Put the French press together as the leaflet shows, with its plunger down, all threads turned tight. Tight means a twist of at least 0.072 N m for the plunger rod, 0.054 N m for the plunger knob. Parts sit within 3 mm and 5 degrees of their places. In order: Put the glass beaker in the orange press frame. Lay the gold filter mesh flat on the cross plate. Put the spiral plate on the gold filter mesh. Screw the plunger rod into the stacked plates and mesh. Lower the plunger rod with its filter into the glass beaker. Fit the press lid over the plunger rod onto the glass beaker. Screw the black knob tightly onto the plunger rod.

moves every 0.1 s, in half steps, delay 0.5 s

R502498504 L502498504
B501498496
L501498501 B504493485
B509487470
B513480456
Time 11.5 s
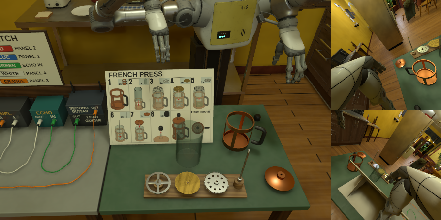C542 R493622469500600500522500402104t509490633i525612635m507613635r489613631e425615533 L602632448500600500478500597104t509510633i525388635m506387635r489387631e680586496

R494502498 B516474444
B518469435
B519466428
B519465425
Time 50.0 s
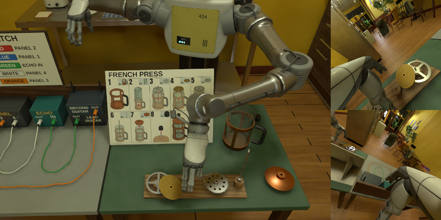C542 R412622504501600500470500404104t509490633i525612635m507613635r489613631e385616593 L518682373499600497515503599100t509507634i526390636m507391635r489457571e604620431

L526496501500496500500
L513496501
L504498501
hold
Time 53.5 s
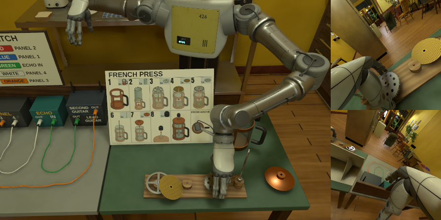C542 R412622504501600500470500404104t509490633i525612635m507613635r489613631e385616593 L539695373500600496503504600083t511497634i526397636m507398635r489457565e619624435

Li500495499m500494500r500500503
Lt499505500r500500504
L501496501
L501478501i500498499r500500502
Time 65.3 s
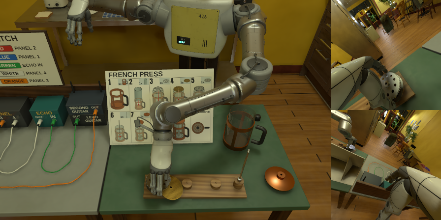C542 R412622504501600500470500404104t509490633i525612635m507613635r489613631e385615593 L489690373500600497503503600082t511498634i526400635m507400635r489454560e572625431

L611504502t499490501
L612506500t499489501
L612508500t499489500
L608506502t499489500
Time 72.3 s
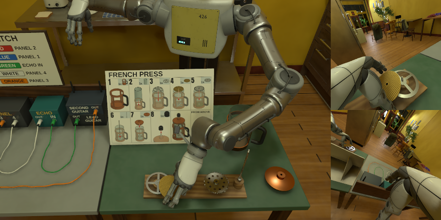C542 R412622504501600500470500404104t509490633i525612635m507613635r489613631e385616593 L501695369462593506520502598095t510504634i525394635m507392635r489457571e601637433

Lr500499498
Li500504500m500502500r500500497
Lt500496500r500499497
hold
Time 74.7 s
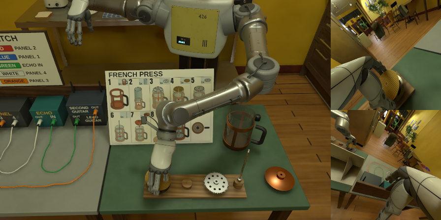C542 R412622504500600500470500404104t509490633i525612635m507613635r489613631e385615593 L490689373499600497521504598082t511498634i526401635m507399635r489456565e577624431

Lt499495500
L501498501500500497500t499495500
L500500503498500490500t499495500
L499500504496500483500t499495500
L497500503494500479500t499495500
L497502503493500478500t499495500
Lt499495501
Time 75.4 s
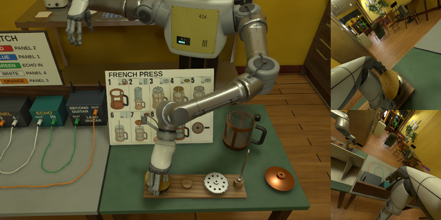C542 R412622504501600500470500404104t509490633i525612635m507613635r489613631e385615593 L490689373499600496521504598082t511498633i526401635m507399635r489456565e577624431

L503500503498500496500t499495501
Lt499495500
Lt499495500
L501498501t499495500
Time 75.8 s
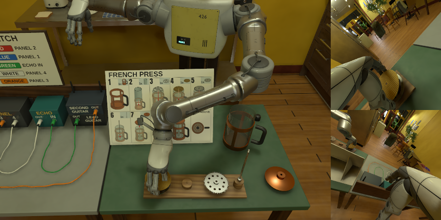C542 R412622504501600500470500404104t509490633i525612635m507613635r489613631e385615593 L489690373512599494521504598082t511498633i526401635m507399635r489456565e569622432

Lt499495500
Lt499495500
Lt499495500
Lt499495500
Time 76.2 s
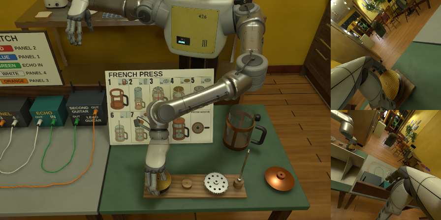C542 R412622504501600500470500404104t509490633i525612635m507613635r489613631e385615593 L490690374516598492521504598082t511498634i526401635m507399635r489456565e568621432

L501498501t499495500
Lt499495501
Lt499495501
L501500501t499495500
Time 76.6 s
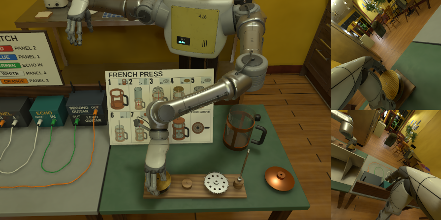C542 R412622504501600500470500404104t509490633i525612635m507613635r489613631e385615593 L489690373516598492521504598081t511498633i526401635m507399635r489456565e568621432

Lt499495500
Lt499495500
L501500501t499495500
L501502501t499495500
Lt499495500
Lt499495500
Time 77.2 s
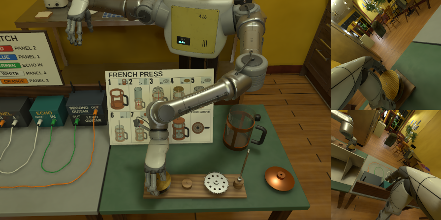C542 R412622504501600500470500404104t509490633i525612635m507613635r489613631e385615593 L489690373516598492521504598082t511498634i526401635m507399635r489456565e568622432

Lt498495500
Lt498495500
L504498501t498495500
Lt498495500
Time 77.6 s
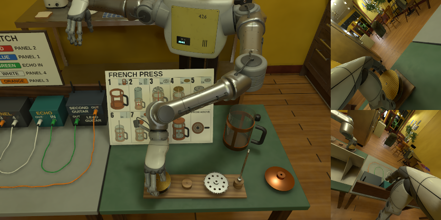C542 R412622504501600500470500404104t509490633i525612635m507613635r489613631e385615593 L489691373516598492521504598082t511498633i526401635m507399635r489456565e568622432

Lt498495500
Lt498495500
Lt498495500
L503500503t498495500
L503504503t498495500
L501504501t498495500
L501502501t499497500i500501500m500501500
Lt500501500i500501500m500501500
Li500499500m500499500
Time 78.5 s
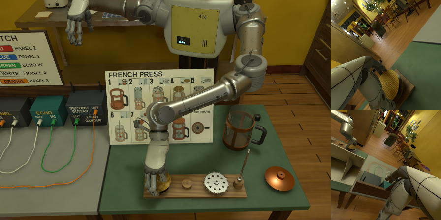C542 R412622504501600500470500404104t509490633i525612635m507613635r489613631e385615593 L489691373516598492521504598081t511497633i526401635m507399635r489456565e568622432

Lt500501500m500499500
Lt500501500i500498500m500498500
Lt500501500m500498500
Lt499505500i500495500m500495500
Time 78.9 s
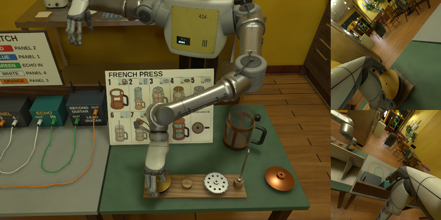C542 R412622504501600500470500404104t509490633i525612635m507613635r489613631e385615593 L489692373516598492521504598083t511498633i526400635m507399635r489456565e568623432

Lt499508500i500493500m500492500r500501503
Lm500494500r500501504
Lm500498500r500501504
Lr500500503
Lt500499500
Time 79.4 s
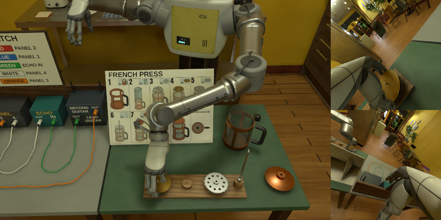C542 R412622504501600500470500404104t509490633i525612635m507613635r489613631e385615593 L489692373516598492521504598088t510500633i526397635m507396635r489456565e568623432

L503484503t500500501i500499500m500499500
L504462501m500499500
L524450500500498500500
L558458501502494504500
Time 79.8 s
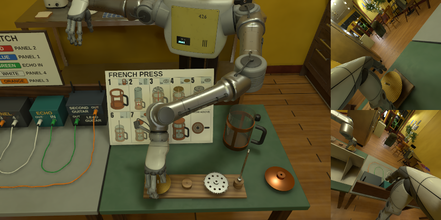C542 R412622504501600500470500404104t509490633i525612635m507613635r489613631e385615593 L489692373516598492521504598100t509507633i526391635m507390635r489457570e568623432

L587472502503492508500e590494489
L602484500502490510500
L605490499502490510500
L603492501502490510500
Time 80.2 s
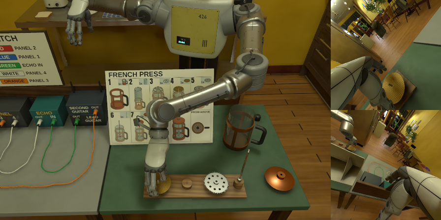C542 R412622504501600500470501404104t509490633i525612635m507613635r489613631e385615593 L490687373516598492521504598101t509508634i526390635m507390635r489457571e568621432

L598490501502490510500
L592490502503490508500
L585492501503492508500
L574492501502492507500
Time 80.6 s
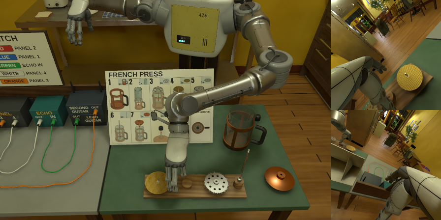C542 R412622504500600500470500404104t509490633i525612635m507613635r489613631e385615594 L507682373510599494515505599101t509507634i526390635m507390635r489457571e585617430

L561494501502494504500
L547494501502496504500
L534496501502496504500
L518498500
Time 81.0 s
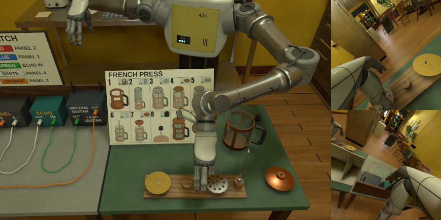C542 R412622504501600500470500404104t509490633i525612635m507613635r489613631e385615594 L529680373503600495507504600101t509507634i526390635m507390635r489457571e610615432

L507498501
hold
hold
hold
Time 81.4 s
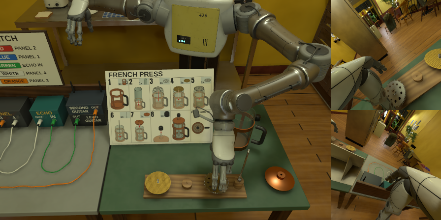C542 R412622504501600500470500404104t509490633i525612635m507613635r489613631e385615594 L539679373500600496503504600101t509507634i526390635m507390635r489457571e620614435

L500520503
L500542503
L500556503
L503554503
L503546503
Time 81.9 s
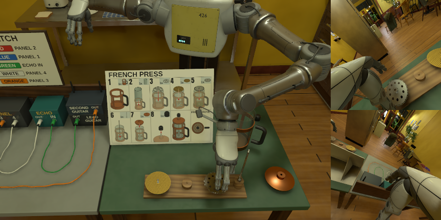C542 R412622504501600500470501404104t509490633i525612635m507613635r489613631e385615594 L539679373500600497503503600101t509507634i526390635m507390635r489457571e620614435

L503534503
L501520501
hold
L501498501
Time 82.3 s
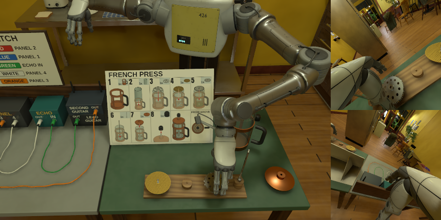C542 R412622504501600500470500404104t509490633i525612635m507613635r489613631e385615594 L539688373500600497503503600101t509507634i526390635m507390635r489457571e619618435

Lt500499500i499503500m500502500
Lt501496500i499506500m500506500
Lt501492500i500509500m500509500
Lt502490500i500506500m500506500
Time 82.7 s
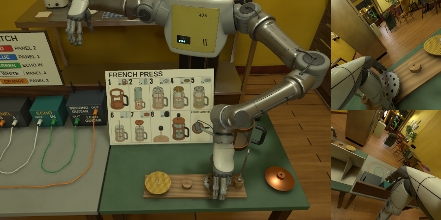C542 R412622504501600500470500404104t509490633i525612635m507613635r489613631e385615594 L539695373500600497503503600101t509507634i526390635m507390635r489457571e618622435

Lt501497500i500506500m500505500
Lm500504500
Lt500497500m500503500
Lt500490501i500504501m500503500r500500497
Lt500489501
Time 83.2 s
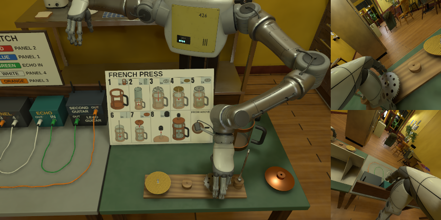C542 R412622504501600500470500404104t509490633i525612635m507613635r489613631e385615594 L539695374500600497503503600087t510501634i526398635m507397635r489457571e618622435

Lt500489501i500505501m500504500r500500497
Lt500490500i499506500m500505500r500500497
Lt500491500r500500497
Lt500491500r500500497
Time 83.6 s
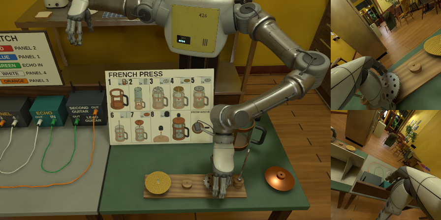C542 R412622504501600500470501404104t509490633i525612635m507613635r489613631e385615594 L539695373500600497503503600083t510500634i525401635m507400635r489457571e618622435

L501494501t500490501r500499497
L493474502t500490501r500499497
L477452501t500490501r500499497
L441452501t500490501r500499498
L409468503t500490501r500499498
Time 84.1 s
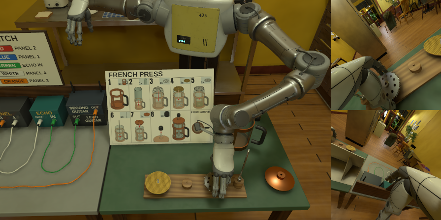C542 R412622504501600500470500404104t509490633i525612635m507613635r489613631e385615594 L539695373500600497503503600082t511498634i526401635m507400635r489456566e618622435

L391480502t500490500r500498499
L390484501t500490500
L394488502t500490500
L400490502t500490501i500505501
